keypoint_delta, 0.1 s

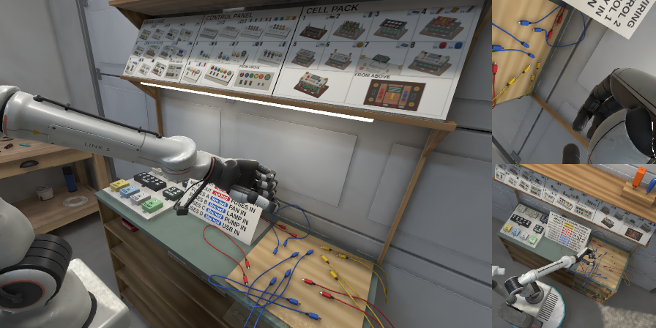R 114 335 489, 90 26 -36, 25 36 90, 9, tips 24 45 154, 25 89 156, 9 62 106, -14 57 94, -30 55 84. Base. Camera 662, 3 40 91, 100 -6 0

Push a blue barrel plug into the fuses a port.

R492523492512493520507498529t500500501i500500500m500500500r500500501l501500501 B500500500
